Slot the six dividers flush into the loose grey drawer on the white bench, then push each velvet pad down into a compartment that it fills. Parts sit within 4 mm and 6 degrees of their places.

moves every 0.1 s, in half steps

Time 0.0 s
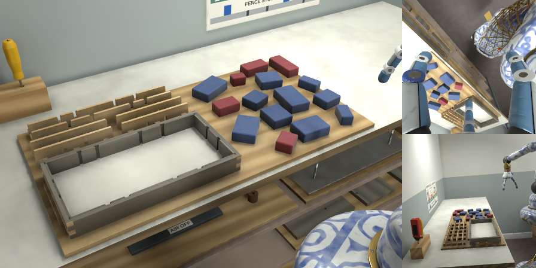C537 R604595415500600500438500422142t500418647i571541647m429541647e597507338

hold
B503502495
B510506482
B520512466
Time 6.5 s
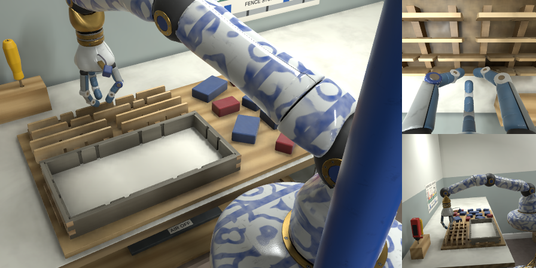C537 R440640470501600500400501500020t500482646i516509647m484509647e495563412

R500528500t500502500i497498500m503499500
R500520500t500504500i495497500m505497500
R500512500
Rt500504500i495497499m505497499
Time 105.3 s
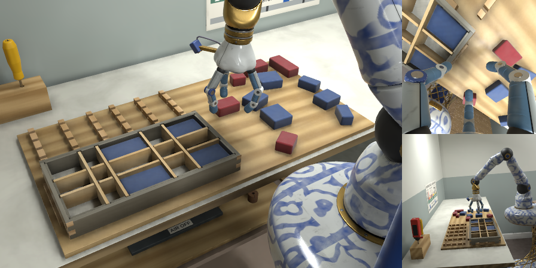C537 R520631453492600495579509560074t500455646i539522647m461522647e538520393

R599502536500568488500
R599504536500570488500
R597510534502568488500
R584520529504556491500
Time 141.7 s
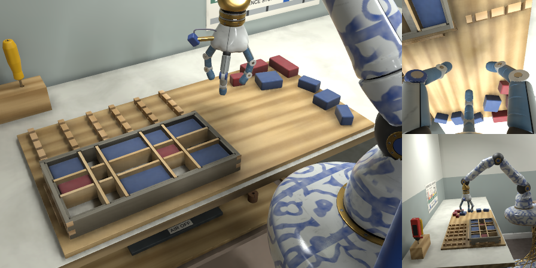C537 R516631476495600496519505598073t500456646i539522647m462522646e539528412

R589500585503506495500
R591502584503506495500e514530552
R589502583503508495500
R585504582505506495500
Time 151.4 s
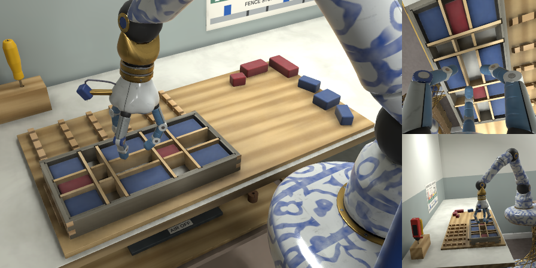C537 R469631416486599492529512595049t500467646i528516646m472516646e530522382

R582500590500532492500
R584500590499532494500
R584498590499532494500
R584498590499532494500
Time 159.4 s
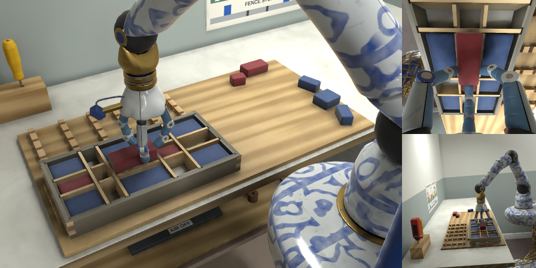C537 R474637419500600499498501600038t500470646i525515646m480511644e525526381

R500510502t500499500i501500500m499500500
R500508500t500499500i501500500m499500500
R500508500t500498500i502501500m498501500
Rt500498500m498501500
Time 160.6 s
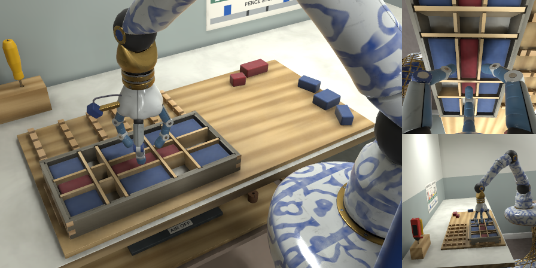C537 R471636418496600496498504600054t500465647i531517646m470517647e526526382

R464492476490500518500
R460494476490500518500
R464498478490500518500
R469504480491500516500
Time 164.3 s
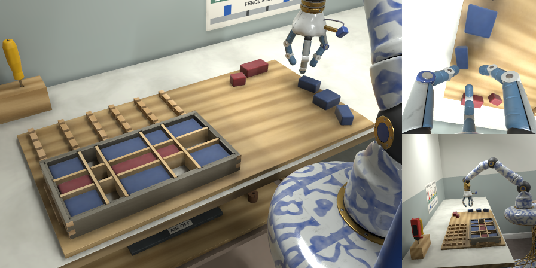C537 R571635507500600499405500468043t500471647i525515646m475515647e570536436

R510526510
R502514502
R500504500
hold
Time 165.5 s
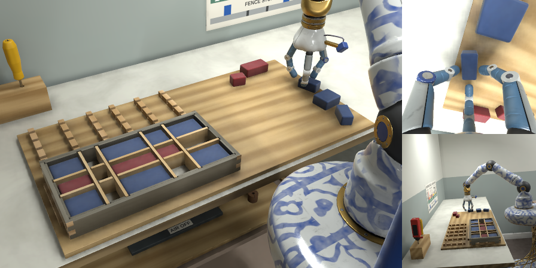C537 R573646509500600500406500465041t500472647i525515647m476514647e571541440

R500510498t500505500i491495500m504497500
Rt500505500i495497500m505497500
R500500500t500501500i499499499m505497500
hold
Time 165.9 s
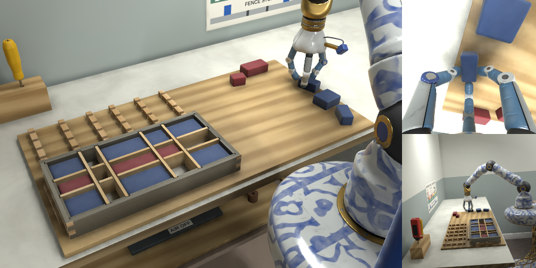C537 R573647509500600500406500465032t500475647i521513647m481511647e571541441

Rt500505498i492495497m504498498
Rt500510496i487492494m508496495
Rt500513495i484490493m511494494
R500498500i487489493
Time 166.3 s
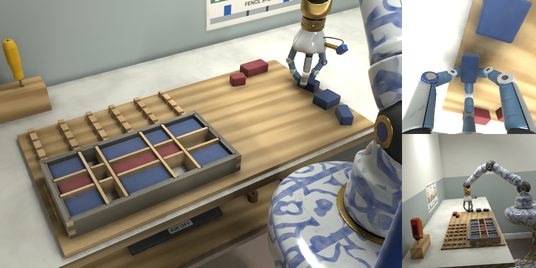C537 R573647509500600500406500465026t500477646i518513646m485509644e571541441

R500484500t500510496i490489495m506497497
R500466500t500508497i492490496m503498499
R495444497
R485430491
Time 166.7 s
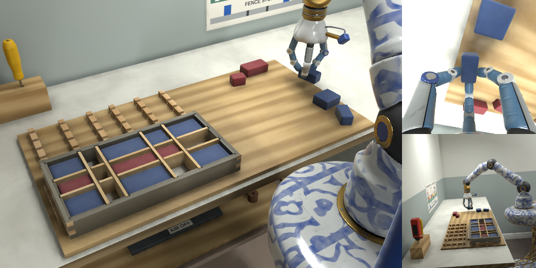C537 R572638509500600500406501465026t500477646i519513647m485509645e571538438

R455438471498502500500m504498498
R422456452t500509496i490489494m505497497
R404476440500504500500t500510496i489488494m507496497
R401492435500506502500t500512495i488487493m507496496e452470454
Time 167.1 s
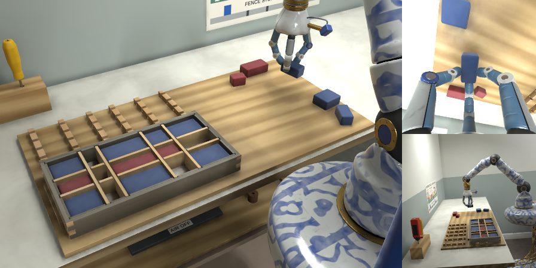C537 R555630497500600501405501468026t500477646i519513647m486509644e565529428

R398498437498508502500e453478458
R397500436498510500500
R397500436498508500500m506496497
R399498435498508500500
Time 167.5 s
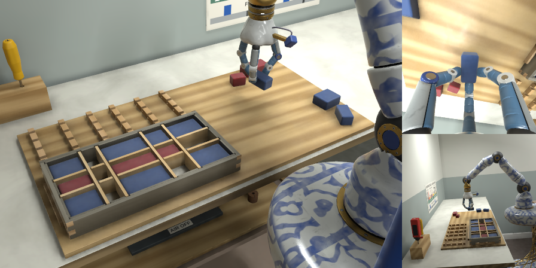C537 R533630483501600500403501474026t500477646i519513647m486508644e556524419

R399498435500508500500
R399500435500508502500
R398500437498508502500
R398498437498508502500i488486493
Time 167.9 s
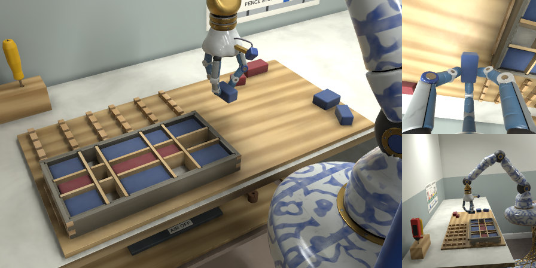C537 R511630468500600500402500480026t500477646i519513647m486508644e548523411

R397500434500510500500
R397500434500510500500
R399500435500508502500
R398500437500508502500e453514472
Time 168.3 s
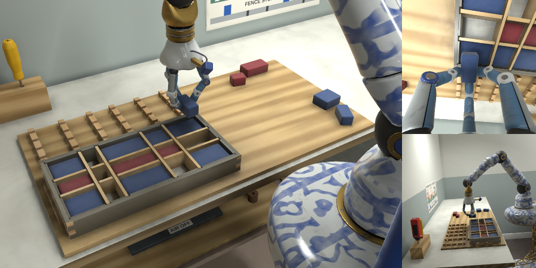C537 R488630453500600500401500488026t500477646i519512647m486508644e538524405

R399500435500508502500e449520471
R399500435500508502500
R398498437500508500500
R398500437500508500500
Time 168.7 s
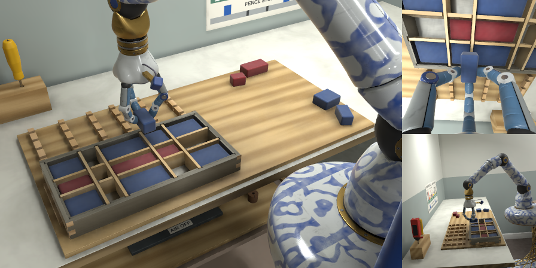C537 R466630438501600500400501494026t500477646i519512647m486508644e527530399

R401502435500508502500i488486493m505497498
R408504439500506502500
R422508450500504502500
R438514461500504502500
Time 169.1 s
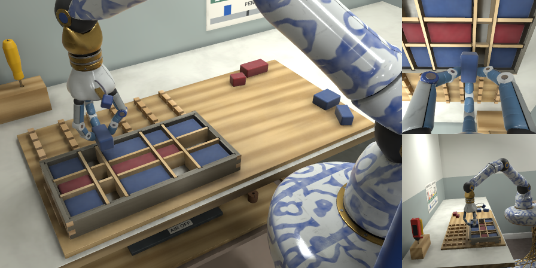C537 R449631426501600500400501498026t500477646i519512647m486509644e516538395

R460518476
R480520488
R493512495t500510496i490487494m502498499
Rt500509497i492489495m500499500
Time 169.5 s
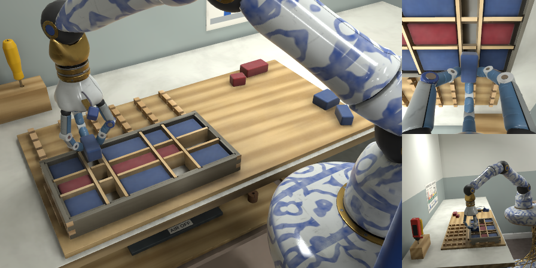C537 R443634423500600500400500499026t500476646i519512647m486509644e513543394

hold
hold
R500504500498496500500t500510496
R498508500498492500500
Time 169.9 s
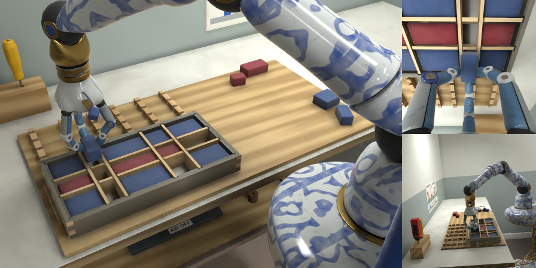C537 R443635423500600499400500497027t500476647i519512647m485509645e513543394

R498512500500494500500
R498514500t500508497i493492497
R500512500t500503499i498497499m501500500
R500510500t500499500i501500500m499500500
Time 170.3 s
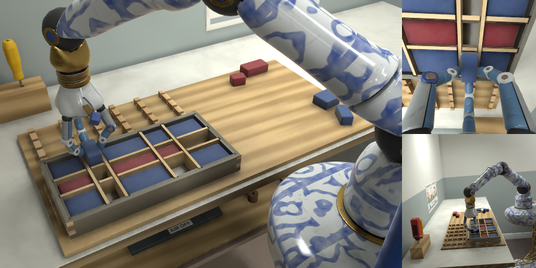C537 R443637422500600500400500495027t500476647i520512647m485509645e512544394

R500508500t500498500i501500500m499501500
R500510500t500498500i501501500m498501500
Rt500498500i502501500m497502500
Rt500495500i505503500m493504501
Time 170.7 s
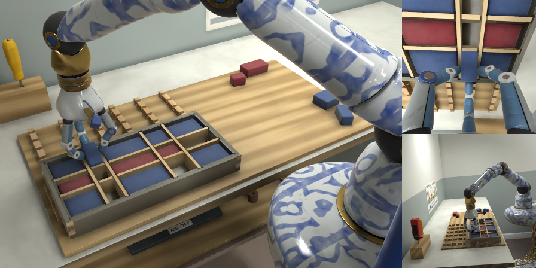C537 R443639422500600500400500495032t500473647i522514647m484510645e511545394

Rt500496499i504502499m492504501
R500500500t500498499m493504501
R500498500i501500500
R500490500t500501500
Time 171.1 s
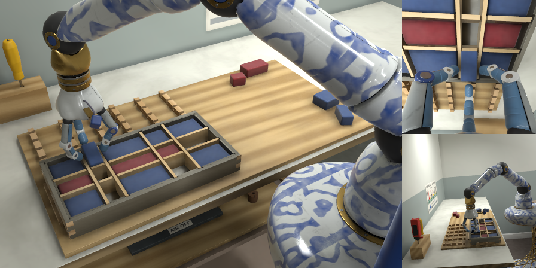C537 R443639422500600500400500495043t500470646i526515647m475514646e511545394

R502480498
R505476493495500497500m499501501
R509478485487500491500
R515486476480500486500
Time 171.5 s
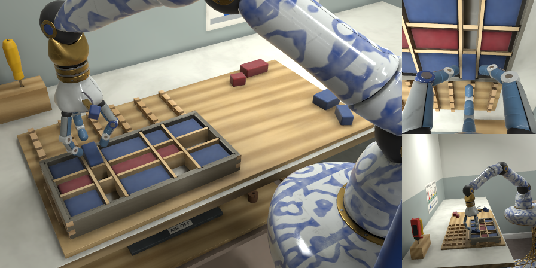C537 R444634420505600494400504495043t500471646i526515647m474515647e512544395

R518492469475500485500
R518498469475500485500
R517506475478500487500
R511514484485500491500
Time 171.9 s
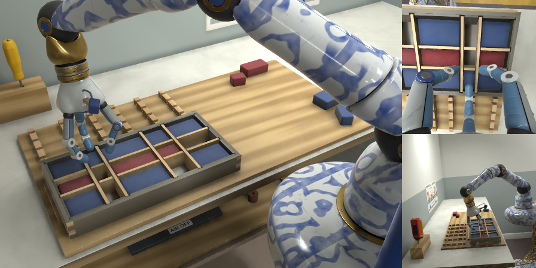C537 R448634413515596477401514494044t500471646i526515647m474515647e511548399

R505518493
R500512498
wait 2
R500500500
R502498500t500497501i503501500m498501500
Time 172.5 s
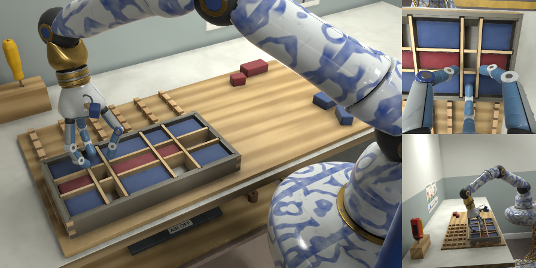C537 R449637413516596476401515494044t500470646i526515647m474515647e510550400

R507486504t500491501i508504500m493504500
R518474510t500486501i512507500m488507500
R540474522502500502500t500488500i511506500m489506500e525458497
R562478535504498503500
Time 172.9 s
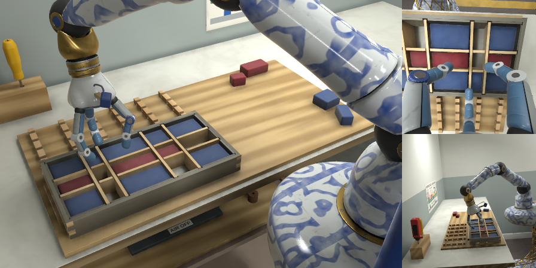C537 R453633416515596477401514494067t500458647i536521647m465521647e513545399

R583484545504498503500
R597492554505498503500
R607496558505498503500
R607498558506498501500
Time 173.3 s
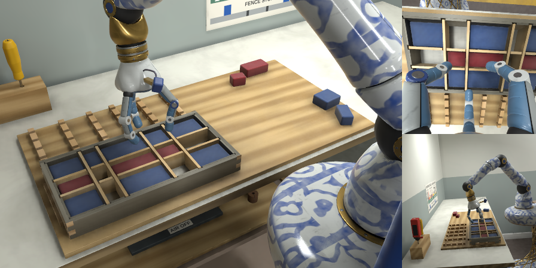C537 R473631427512597480401511493073t500456647i539522647m462522647e526531401

R606498560506498501500
R606498560507498504500
R609498559507500504500
R609498559506500501500
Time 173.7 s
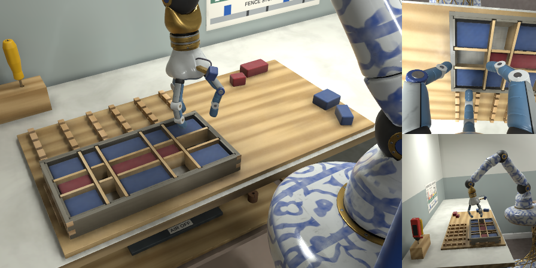C537 R500631443509599485401508492073t500455647i539522647m462522647e539523404

R607500558506498501500
R607500558506498501500e540484506
R608498561507498504500
R606498560507498504500
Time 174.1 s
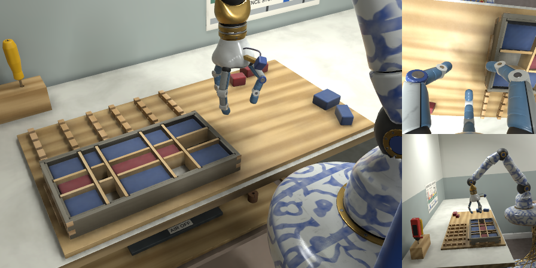C537 R523631456505599490400505491073t500455647i539522647m461522647e549519406

R609500559506498501500
R607500558506498501500
R607500558507500504500
R609498559507500504500
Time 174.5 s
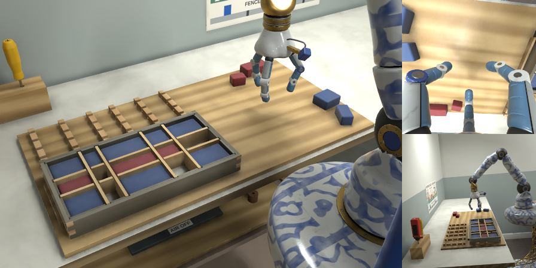C537 R544631468503600494400502490073t500455647i539522647m461522647e559518411

R609498559508498502500
R607502558508498502500
R603506555505498503500
R598510552505500503500e531520537
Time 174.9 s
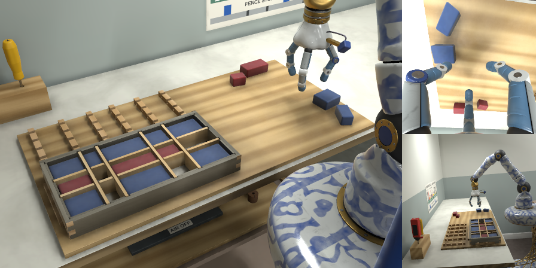C537 R569632483500600498401500489073t500455647i539522647m461522647e568521418

R581520545
R561528533504500499500
R537530520
R515526509502500500500
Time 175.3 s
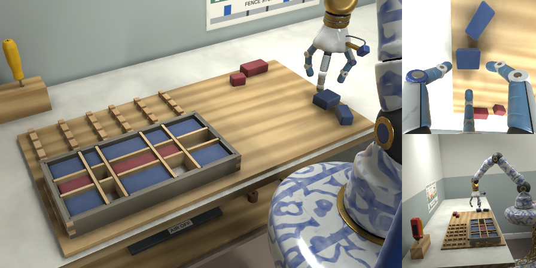C537 R581637490499600500401499489073t500455647i539522647m461522647e572525426

R502514500
R500504500
hold
hold
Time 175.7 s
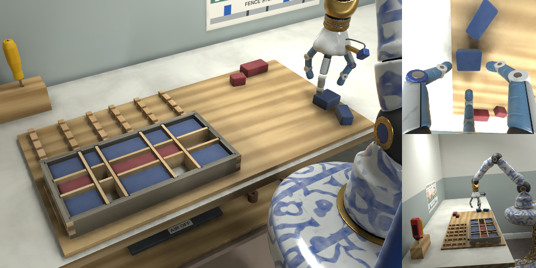C537 R581639490499600501401499489073t500455647i539522647m461522647e573526427

R500506500500500498500
R500514500501500496500
R500522500
R500526500
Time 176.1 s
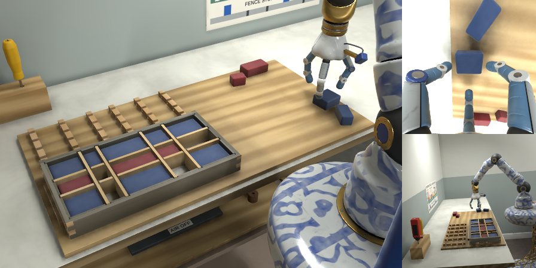C537 R581643490501600501401501489073t500455647i539522647m461522647e572528428

R500526500
R500522500t500503500i497499500m503499500
R500516500t500505500i492496500m508496500
R500510500t500506500i494497500m505497500
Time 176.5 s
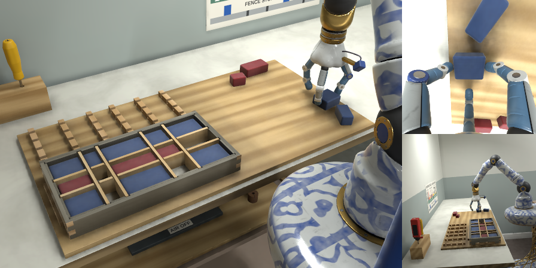C537 R581647490501600501401501489065t500459647i535520647m466520647e572530430

Rt500506500i495497500m505497500
Rt500502499i497498499m502498499
Rt500506499i492494498m507496498
Rt500510497i486491496m512493496
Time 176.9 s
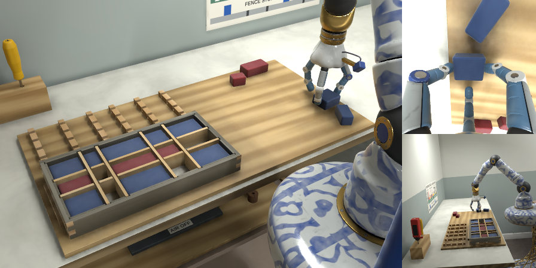C537 R581647490501600501401501489058t500461647i532520647m471517646e572530431

Rt500512497i486490495m512493496
Rt500514497i486488495m510494497
R500496500i489486496
R500482500i490485496
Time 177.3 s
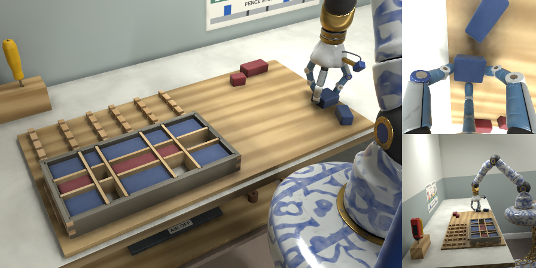C537 R581646490501600501401501489047t500463647i529523646m482510642e572530430

R500464498i490484496
R493442493t500511497i491484496m499501500
R480428486t500510497i493484496m498501501
R451440462498492500500t500509498i494485497m497502502
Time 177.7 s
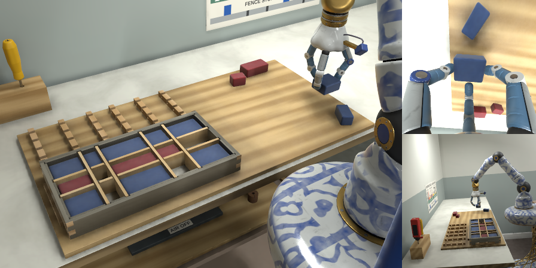C537 R578634487501600501401501488048t500462647i530521646m482511643e571524423

R423460438498480500500t500510498m498501501
R407480426498468500500t500512497i491484496m501500500
R402494421498458500500t500513497i489484496m502499499
R400500421498454500500m503499499
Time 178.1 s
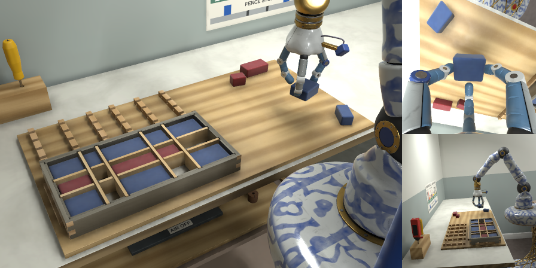C537 R560630473501600501406502467049t500461647i531520646m481511643e567516410

R400500421498452500500i489484495m502499499
R400498419498452500500
R400500419498452502500t500512497i491485496m499500500
R402500419498450502500t500511497i492486496m498501501
